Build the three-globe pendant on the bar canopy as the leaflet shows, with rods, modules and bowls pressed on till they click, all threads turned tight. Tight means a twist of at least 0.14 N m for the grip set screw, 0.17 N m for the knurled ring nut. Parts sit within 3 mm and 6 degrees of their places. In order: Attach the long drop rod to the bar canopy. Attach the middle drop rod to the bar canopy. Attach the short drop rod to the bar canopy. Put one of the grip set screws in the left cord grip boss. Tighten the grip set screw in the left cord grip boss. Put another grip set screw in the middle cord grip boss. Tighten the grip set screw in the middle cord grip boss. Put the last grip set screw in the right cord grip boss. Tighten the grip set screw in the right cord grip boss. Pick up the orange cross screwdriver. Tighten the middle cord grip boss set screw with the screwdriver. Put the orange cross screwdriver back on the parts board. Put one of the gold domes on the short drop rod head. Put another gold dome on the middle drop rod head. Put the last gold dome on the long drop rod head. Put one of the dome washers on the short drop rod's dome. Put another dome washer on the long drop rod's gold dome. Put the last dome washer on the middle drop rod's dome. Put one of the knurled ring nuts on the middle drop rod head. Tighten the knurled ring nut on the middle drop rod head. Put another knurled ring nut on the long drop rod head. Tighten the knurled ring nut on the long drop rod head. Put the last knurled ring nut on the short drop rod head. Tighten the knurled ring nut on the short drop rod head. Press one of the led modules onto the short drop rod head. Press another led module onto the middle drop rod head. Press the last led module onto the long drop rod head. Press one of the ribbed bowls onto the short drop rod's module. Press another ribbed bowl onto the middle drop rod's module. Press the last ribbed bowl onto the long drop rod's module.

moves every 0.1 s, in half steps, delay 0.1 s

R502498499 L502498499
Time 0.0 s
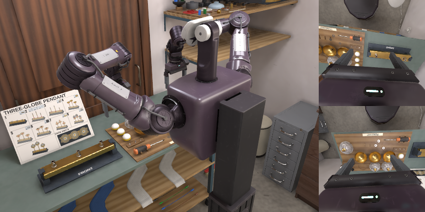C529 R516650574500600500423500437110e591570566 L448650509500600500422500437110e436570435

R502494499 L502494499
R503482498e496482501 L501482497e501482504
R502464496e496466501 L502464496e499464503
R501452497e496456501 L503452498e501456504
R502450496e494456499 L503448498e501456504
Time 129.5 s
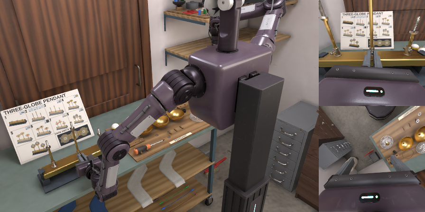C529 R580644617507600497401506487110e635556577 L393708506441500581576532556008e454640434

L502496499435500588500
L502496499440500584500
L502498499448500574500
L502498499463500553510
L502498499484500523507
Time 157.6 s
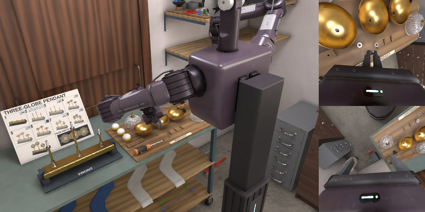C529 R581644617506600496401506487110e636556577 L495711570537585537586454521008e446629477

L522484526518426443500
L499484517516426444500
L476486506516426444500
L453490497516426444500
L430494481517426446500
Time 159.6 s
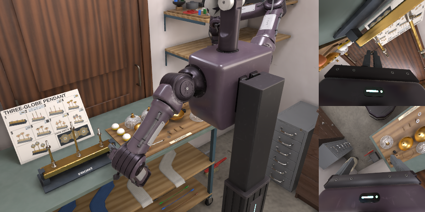C529 R580644617506600497401506487110e635555578 L428706518444503583437434459008e470644417

L463512512504494499500
L475504524
L489500517
L499500503500500500500
hold
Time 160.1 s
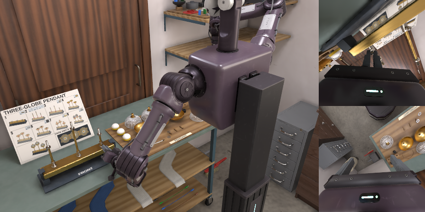C529 R580644617507600496401506487110e635555578 L420709521441500581438436455008e472649421

hold
hold
hold
hold
hold
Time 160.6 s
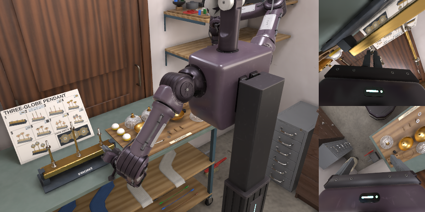C529 R580644617507600497401506487110e635555578 L420709521441500581438436455008e472649421

hold
hold
hold
L503498501
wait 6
L498496504499502498500
L495494510496504498500
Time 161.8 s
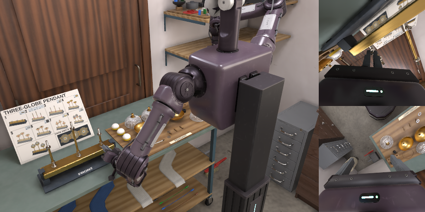C529 R580644617507600497401506487110e635555578 L420709521441500581438436455008e472649421

L492496510
L495500508
L496498505
L496498505
L498498504
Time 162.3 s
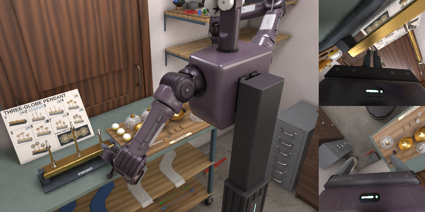C529 R580644617507600497401506487110e635555578 L418708524442502582437436457008e470648422

hold
hold
L502498499479500530500
L500498500456500560500
L500500500445500577500
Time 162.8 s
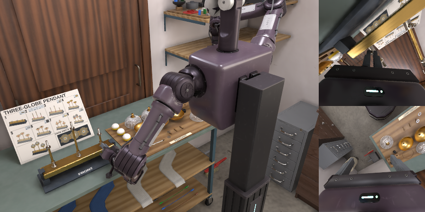C529 R580644617506600497401506487110e635555578 L418708524442502581443427462008e469648422

L500500500439500585500
L500500500436500589500e480494518
L500500500436500589500
L500498500434500589500
L500498500434500589500
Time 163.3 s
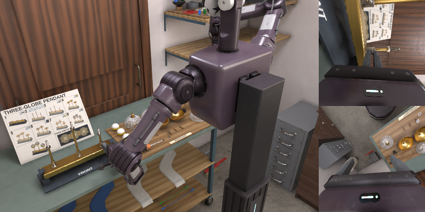C529 R580644617507600497401506487110e635555578 L418708525440502580518403516008e465647426

L500498500435500590500
L499498498435500590500
L500498500436500589500
L500498500436500589500
L500498500434500589500
